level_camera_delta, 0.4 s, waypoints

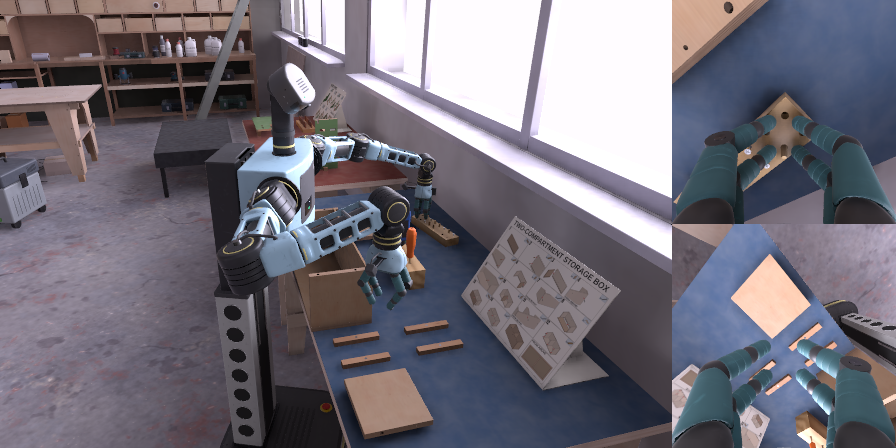R 104 617 914, 0 100 1, -89 0 47, 26, tips 18 -21 130, 19 21 131, -19 21 131, -19 -21 131. L 352 838 1849, 1 100 0, 34 0 94, 15, tips 18 16 131, 19 -16 131, -19 -16 131, -19 16 131. Base. Camera 1735, 0 43 90, 100 1 0

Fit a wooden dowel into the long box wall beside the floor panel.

R500500501500498500501i500500500m500500500r500500500 L501500501499500500491t500496500i500505500m500504500r500496500 B500500500
